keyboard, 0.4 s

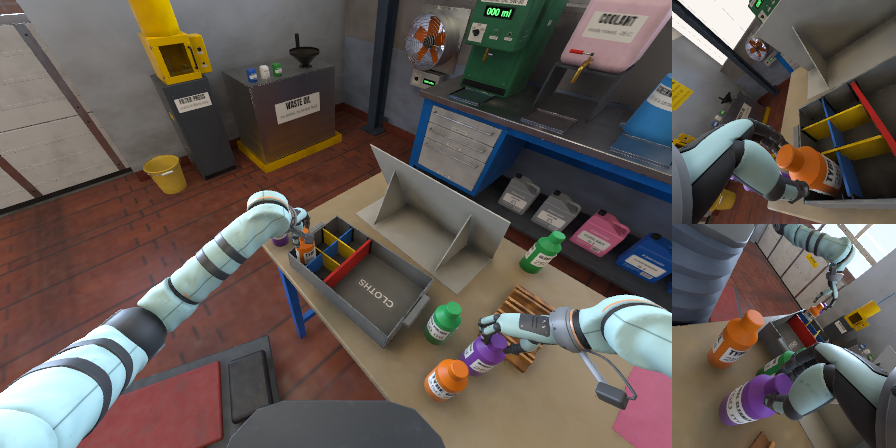R 310 514 173, 1 100 1, -84 0 55, 21, tips 15 22 104, 18 56 105, 3 56 105. L -92 506 442, 0 100 4, -23 4 -97, 46, tips 13 -10 105, 18 -69 105, 3 -68 105. Base. Head 0 45. Camera 1502, 0 72 69, 100 0 0

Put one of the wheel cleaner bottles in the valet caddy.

R> r8 x15 thumb -1 -5 3 index 0 4 2 middle 0 2 1 L> r22
